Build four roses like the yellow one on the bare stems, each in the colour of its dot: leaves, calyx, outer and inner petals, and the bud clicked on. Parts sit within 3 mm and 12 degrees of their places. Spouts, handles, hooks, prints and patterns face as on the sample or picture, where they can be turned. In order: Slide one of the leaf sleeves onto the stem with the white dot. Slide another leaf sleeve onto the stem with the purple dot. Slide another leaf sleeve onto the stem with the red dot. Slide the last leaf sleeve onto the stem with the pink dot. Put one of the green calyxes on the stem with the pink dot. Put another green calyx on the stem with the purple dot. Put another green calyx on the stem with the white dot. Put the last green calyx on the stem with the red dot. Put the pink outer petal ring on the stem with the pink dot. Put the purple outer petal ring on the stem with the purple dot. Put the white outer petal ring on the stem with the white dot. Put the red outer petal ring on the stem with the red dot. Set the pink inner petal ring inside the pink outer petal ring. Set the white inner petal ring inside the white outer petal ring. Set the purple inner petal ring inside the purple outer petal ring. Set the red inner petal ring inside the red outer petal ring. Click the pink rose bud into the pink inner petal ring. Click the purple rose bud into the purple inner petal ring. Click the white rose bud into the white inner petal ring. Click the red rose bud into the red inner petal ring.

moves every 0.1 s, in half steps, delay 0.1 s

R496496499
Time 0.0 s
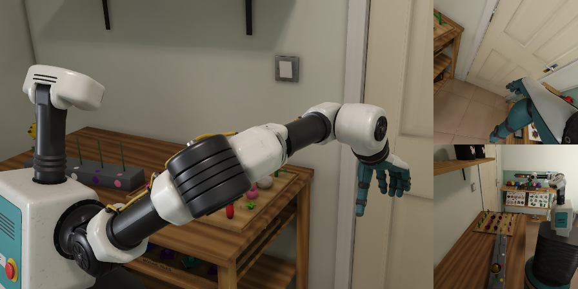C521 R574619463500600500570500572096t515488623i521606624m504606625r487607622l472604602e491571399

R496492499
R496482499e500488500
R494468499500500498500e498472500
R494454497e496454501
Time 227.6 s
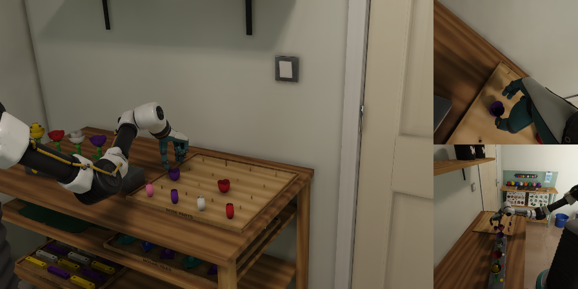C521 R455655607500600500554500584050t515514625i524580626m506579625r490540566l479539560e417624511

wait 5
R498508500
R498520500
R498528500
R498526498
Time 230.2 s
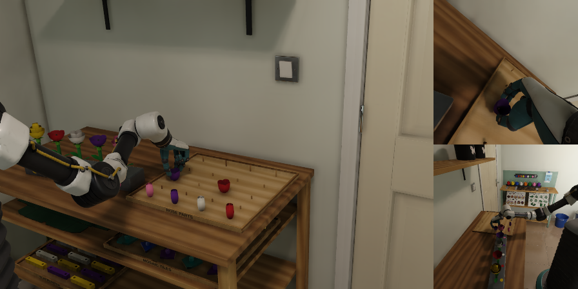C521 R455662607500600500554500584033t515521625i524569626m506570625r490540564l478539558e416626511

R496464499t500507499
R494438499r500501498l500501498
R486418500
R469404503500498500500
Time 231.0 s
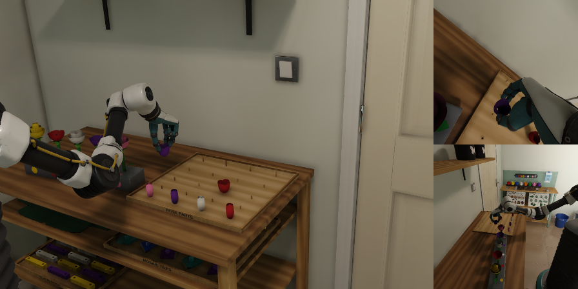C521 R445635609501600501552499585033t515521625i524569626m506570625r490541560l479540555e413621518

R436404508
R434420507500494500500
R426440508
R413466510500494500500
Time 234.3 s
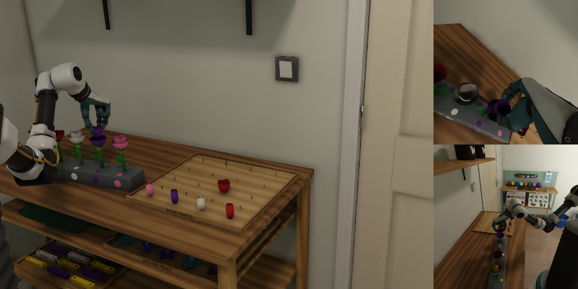C521 R393624616500600500545500590033t514521624i524568625m506570625r490541560l479540555e373621530

R498510498
R498508498
R498508498
R498508498
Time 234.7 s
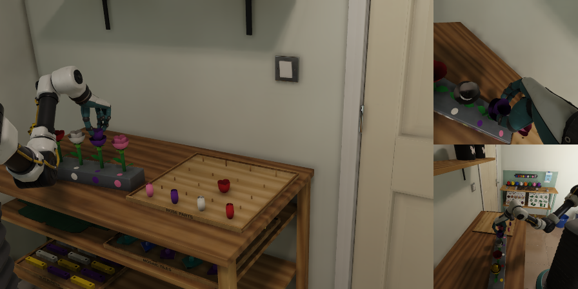C521 R393626616500600500545500590033t514521624i524568625m506570625r490541560l479540555e373622529

R498508498
R496508497
R496508497
R496506497
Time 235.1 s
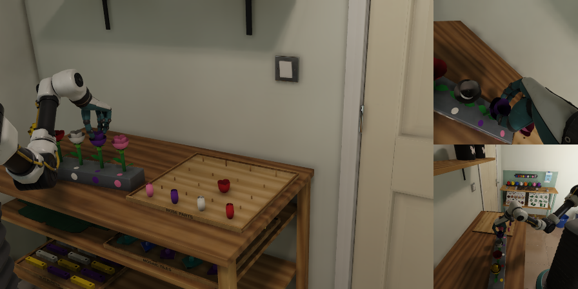C521 R393629616500600500545500589033t514521624i524568625m506570625r490541560l479540555e373623528

R498502498
hold
Rt502507500
R498496498
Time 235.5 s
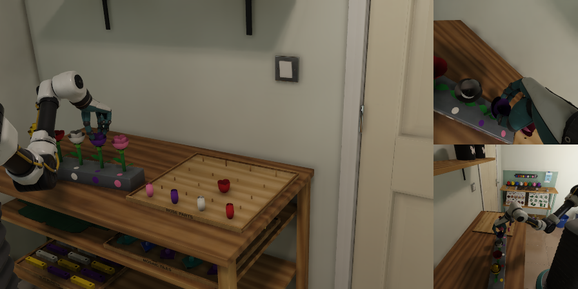C521 R393630616500600500545500590033t514521624i524568625m506570625r490541560l479540555e373624527

Rt501505500i500498500m500497499
Rt500502499i500499500m500499500
R498498498t499499499i500501500m500501500
Rt499497499i500503500m500504500
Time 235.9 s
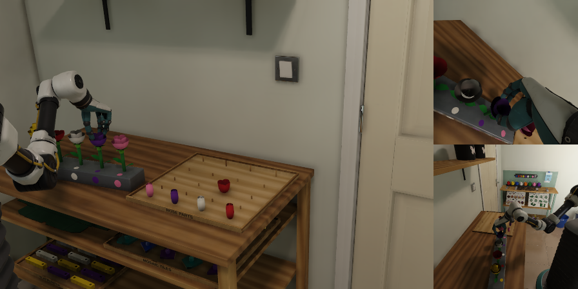C521 R393630616500600500545500590034t515521625i524569625m506570625r490541560l479540555e373623527

Rt499495500i500505500m500506500
Rt500492500i500511500m500510500r500500502l500500502
Ri499509500r500498503l500500503
Rt501497500i499505500m500504500r500498503
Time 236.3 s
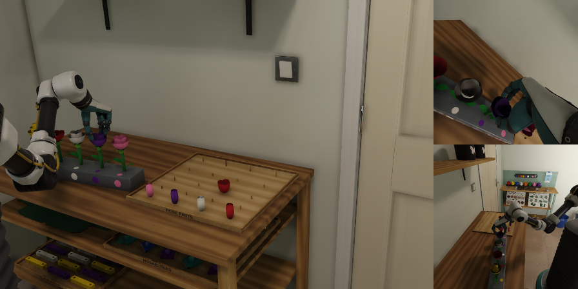C521 R393630616500600500545500590048t514514624i524577626m506578625r490541561l478540556e373624527

Rt501501500r500499503
Rm500499500l500500502
R498494498
R498482498r500501501
R500466498l501499501
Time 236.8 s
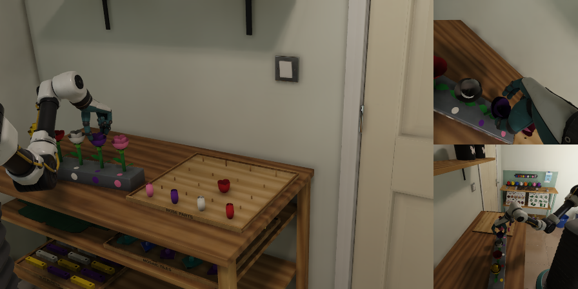C521 R393630616500600500545500590051t515514624i523579625m506580625r490540565l478540559e373624527

R505452495r500500501
R516450490
R539462484
R563478476
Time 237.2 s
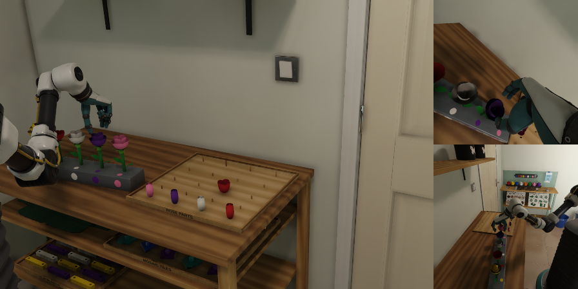C521 R394622616500600500545500589050t515514624i523579625m506579625r490540566l479539560e374621530

R584494467500502500500
R597498463
R602500460500504500500
R604500460
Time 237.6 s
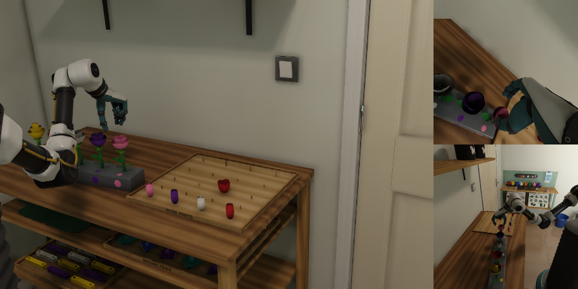C521 R410620611500600500545500589050t515514624i523579625m506579625r490540566l479539560e389622527

R604504460500504498500
R604508460500504498500
R602520462500504500500
R597530463500504500500
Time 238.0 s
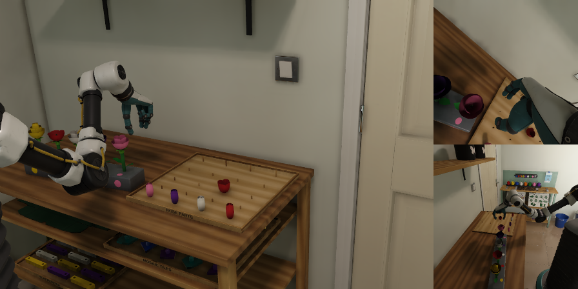C521 R432622603501600500548500588050t515514624i523579625m506579625r490540566l479539560e410622518

R595538463500504500500
R595538465500504500500
R595538463500504500500
R595538463502504500500
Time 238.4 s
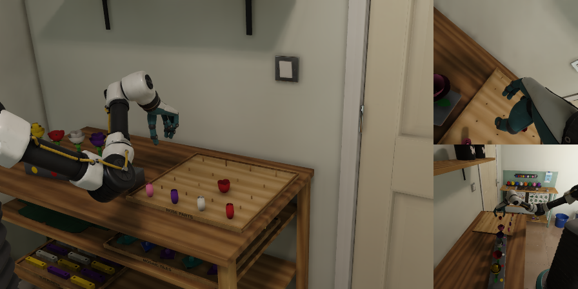C521 R452630596500600499550500587050t515514624i523579625m506579625r490540566l479539560e429619504

R597538463
R597538463500504498500
R597538463500504498500
R593538465
